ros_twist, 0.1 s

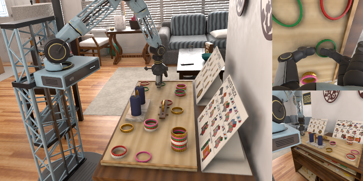R 458 542 21, -2 13 -99, -17 98 13, 14, tips 0 -20 158, 30 124 157, 0 17 160, -30 124 157. Base. Camera 1045 -1046 723, -41 82 -40, 91 41 -7

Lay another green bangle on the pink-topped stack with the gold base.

twist: {linear: {x: -0.002, y: -0.003, z: -0.017}, angular: {x: 0.00, y: 0.00, z: 0.00}}
gripper: {position: 0.009}
thumb: {thumb_x: 0.000, thumb_y: 0.029, thumb_z: -0.005}
index: {index_x: 0.000, index_y: 0.000, index_z: 0.000}
middle: {middle_x: 0.000, middle_y: -0.026, middle_z: -0.001}
ring: {ring_x: 0.000, ring_y: 0.000, ring_z: 0.000}
cmd_vel: {linear: {x: 0.000, y: 0.000}, angular: {z: 0.00}}
